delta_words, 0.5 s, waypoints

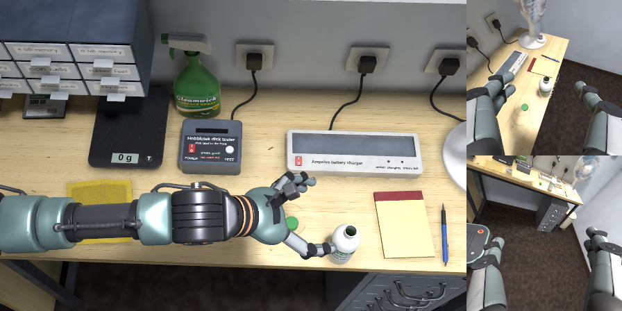R -77 774 -432, 33 50 80, 90 -42 -11, 126, tips 0 -75 146, 12 74 147, -12 74 147. L 128 798 298, 78 59 23, 28 0 -96, 96, tips 0 58 146, 12 -55 147, -12 -55 147. Camera 1062, -1 89 46, 100 1 0

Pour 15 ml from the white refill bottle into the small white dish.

R right 0 tipaway 0 L right 24 down 6 near 8 tipaway 1 ccw 1 tipright 4 close 15t500487500i500509500m500509500
